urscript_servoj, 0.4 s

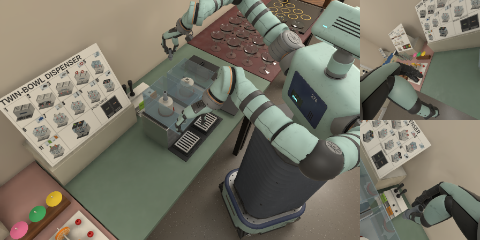R joints 112 93 -90 109 106 -98 104, 504 -385 1153, 1 0 -100, 83 -56 1, 8, tips 13 28 104, 20 48 106, 5 49 105. L joints 114 43 -77 92 108 -101 109, 542 19 1162, 1 0 -100, -100 -4 -1, 65, tips 13 0 105, 20 -78 106, 6 -78 105. Torso joints 256. Base. Camera 718 477 1807, -18 -60 -78, -96 28 1
servoj([1.9536, 1.6271, -1.5705, 1.9046, 1.8570, -1.7062, 1.8155]) # right
rq_move(229) # right
set_thumb([0.013, 0.028, 0.104]) # right
set_index([0.020, 0.048, 0.106]) # right
set_middle([0.005, 0.049, 0.105]) # right
servoj([1.9924, 0.7460, -1.3490, 1.6034, 1.8776, -1.7616, 1.8944]) # left
rq_move(49) # left
set_thumb([0.013, 0.000, 0.105]) # left
set_index([0.020, -0.078, 0.106]) # left
set_middle([0.006, -0.078, 0.105]) # left
set_torso([0.256])
set_base([0.000, 0.000, 0.0000])

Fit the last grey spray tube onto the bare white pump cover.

servoj([1.9958, 1.6199, -1.6220, 2.1350, 1.8995, -1.8308, 2.1609]) # right
rq_move(255) # right
set_thumb([0.014, 0.039, 0.100]) # right
set_index([0.019, 0.041, 0.103]) # right
set_middle([0.004, 0.043, 0.103]) # right
servoj([1.9907, 0.7456, -1.3492, 1.6033, 1.8754, -1.7601, 1.8941]) # left
set_base([0.000, 0.000, 0.0005])
